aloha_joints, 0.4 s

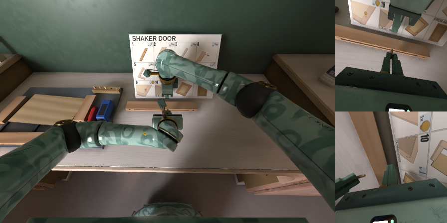R joints 85 2 -78 60 91 -101 -2, 621 0 824, 21 1 -98, 98 0 21, 0. L joints 66 14 -91 109 36 -116 -51, 517 -2 812, 82 0 -57, 0 -100 0, 6. Torso joints 244. Base. Head 0 53. Camera 181 -4 1270, 60 0 -80, 0 -100 0
[1.144, 0.247, -1.589, 1.897, 0.635, -2.025, -0.884, 0.06, 1.475, 0.034, -1.360, 1.050, 1.584, -1.760, -0.041, 0.00, 0.244, 0.000, 0.000, 0.000, 0.000, 0.922]

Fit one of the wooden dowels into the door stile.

[1.144, 0.249, -1.590, 1.898, 0.634, -2.022, -0.884, 0.00, 1.475, 0.031, -1.361, 1.046, 1.583, -1.760, -0.042, 0.00, 0.244, 0.002, 0.076, -0.007, -0.001, 0.922]
